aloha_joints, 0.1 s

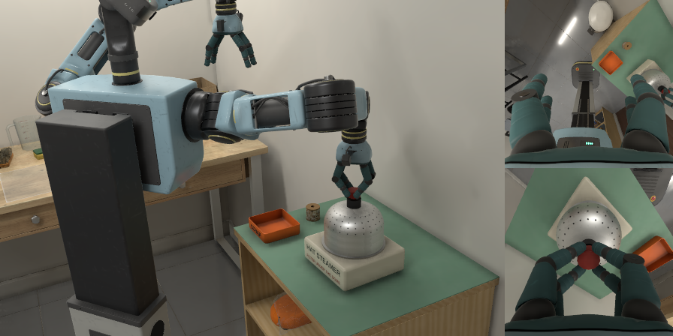R joints 55 116 -68 126 -84 73 100, 292 -463 224, 0 -1 -100, -5 100 -1, 7, tips 20 -11 130, 19 12 130, -19 12 130, -19 -12 130. L joints 137 -9 -120 49 -33 98 -41, 474 -46 495, 0 0 -100, 0 -100 0, 112, tips 19 66 131, 19 -66 131, -19 -66 131, -19 66 131. Torso joints 827. Base. Camera -893 -774 813, 82 41 -39, 42 -91 -6
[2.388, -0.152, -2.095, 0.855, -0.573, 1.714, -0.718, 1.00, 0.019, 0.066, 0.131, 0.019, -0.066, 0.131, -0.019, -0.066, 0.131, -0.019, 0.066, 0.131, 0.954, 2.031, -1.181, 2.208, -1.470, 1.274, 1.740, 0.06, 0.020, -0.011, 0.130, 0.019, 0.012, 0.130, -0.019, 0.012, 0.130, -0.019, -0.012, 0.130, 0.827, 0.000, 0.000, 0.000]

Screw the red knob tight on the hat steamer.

[2.391, -0.148, -2.094, 0.865, -0.573, 1.709, -0.715, 1.00, 0.019, 0.066, 0.131, 0.019, -0.066, 0.131, -0.019, -0.066, 0.131, -0.019, 0.066, 0.131, 0.954, 2.037, -1.186, 2.210, -1.463, 1.267, 2.336, 0.00, 0.019, -0.003, 0.127, 0.019, -0.002, 0.124, -0.019, 0.001, 0.124, -0.019, 0.000, 0.125, 0.827, 0.000, 0.000, 0.000]
